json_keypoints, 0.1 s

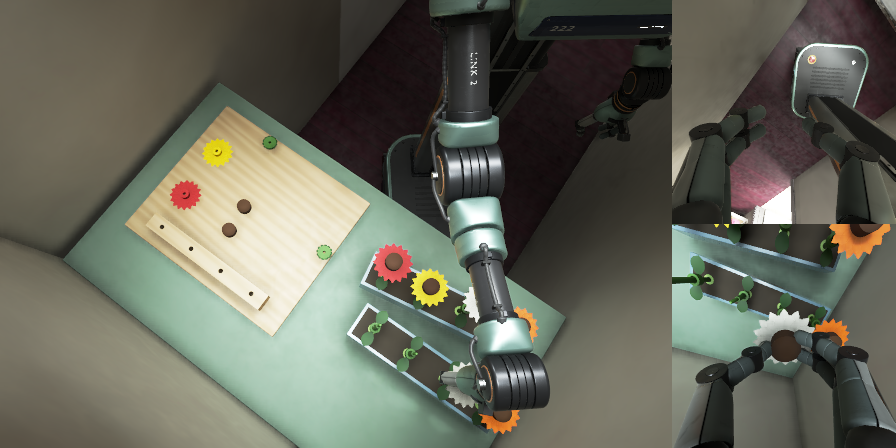R 652 -195 273, 7 2 -100, 21 98 4, 22, tips 0 -20 144, 12 18 146, -12 20 146. L 55 254 12, 0 3 -100, 1 -100 -3, 39, tips 0 29 145, 12 -28 147, -12 -28 147. Base. Camera 592 -433 1168, -25 1 -97, 3 100 1
{"right": {"points": [643.0, -197.8, 392.6, 647.5, -215.9, 272.2, 656.5, -175.0, 273.7], "thumb": [0.0, -19.6, 143.9], "index": [11.5, 18.3, 146.0], "middle": [-11.5, 20.3, 146.4]}, "left": {"points": [54.1, 250.9, 131.7, 54.8, 224.5, 11.0, 54.2, 283.9, 12.6], "thumb": [0.0, 28.8, 145.4], "index": [11.5, -27.8, 146.7], "middle": [-11.5, -27.8, 146.7]}, "base": [0.0, 0.0, 0.000]}

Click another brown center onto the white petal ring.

{"right": {"points": [642.7, -198.4, 377.7, 648.1, -209.4, 257.6, 653.9, -183.0, 258.5], "thumb": [0.0, 14.4, 124.9], "index": [11.5, -10.7, 132.9], "middle": [-11.5, -10.6, 132.4]}, "left": {"points": [54.1, 250.8, 131.6, 54.7, 224.4, 10.9, 54.1, 284.0, 12.5], "thumb": [0.0, 29.4, 146.1], "index": [11.5, -28.0, 147.0], "middle": [-11.5, -28.0, 147.0]}, "base": [0.0, -0.1, 0.000]}
